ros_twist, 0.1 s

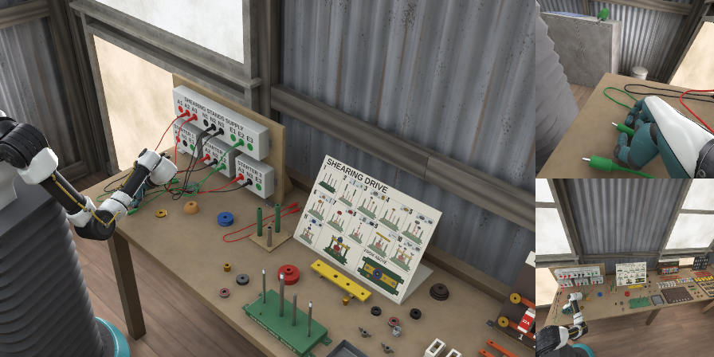R 359 -188 -5, -44 21 -88, 43 90 0, 8, tips 19 31 104, 18 62 106, 7 45 62, -11 43 56, -22 42 51. Base. Camera -831 -1340 1271, 72 36 -59, 44 -90 0

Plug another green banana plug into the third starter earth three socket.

twist: {linear: {x: 0.011, y: -0.007, z: -0.005}, angular: {x: 0.00, y: 0.00, z: 0.00}}
gripper: {position: 0.009}
thumb: {thumb_x: 0.000, thumb_y: 0.000, thumb_z: 0.000}
index: {index_x: 0.000, index_y: 0.000, index_z: 0.000}
middle: {middle_x: 0.000, middle_y: 0.000, middle_z: 0.000}
ring: {ring_x: 0.000, ring_y: 0.000, ring_z: 0.000}
little: {little_x: 0.000, little_y: 0.000, little_z: 0.000}
cmd_vel: {linear: {x: 0.000, y: 0.000}, angular: {z: 0.00}}
